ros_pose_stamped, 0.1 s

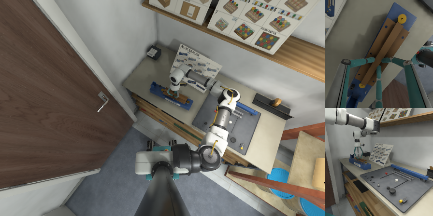R 557 -121 100, 1 -2 -100, -87 50 -2, 21, tips 0 -21 199, 13 8 198, -13 7 198. Base. Camera 46 -8 1104, 36 -1 -93, -3 -100 0
pose: {position: {x: 0.5571, y: -0.1209, z: 0.0999}, orientation: {x: -0.501, y: 0.866, z: -0.014, w: 0.001}}
gripper: {position: 0.0209}
thumb: {thumb_x: 0.0000, thumb_y: -0.0209, thumb_z: 0.1986}
index: {index_x: 0.0129, index_y: 0.0076, index_z: 0.1978}
middle: {middle_x: -0.0126, middle_y: 0.0075, middle_z: 0.1979}
base: {forward: 0.0000, left: 0.0000, turn_left: 0.000}

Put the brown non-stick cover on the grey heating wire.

pose: {position: {x: 0.5572, y: -0.1196, z: 0.0946}, orientation: {x: -0.501, y: 0.866, z: -0.013, w: 0.003}}
gripper: {position: 0.0055}
thumb: {thumb_x: 0.0000, thumb_y: -0.0095, thumb_z: 0.1954}
index: {index_x: 0.0116, index_y: -0.0002, index_z: 0.1964}
middle: {middle_x: -0.0110, middle_y: -0.0010, middle_z: 0.1963}
base: {forward: 0.0000, left: -0.0001, turn_left: 0.001}
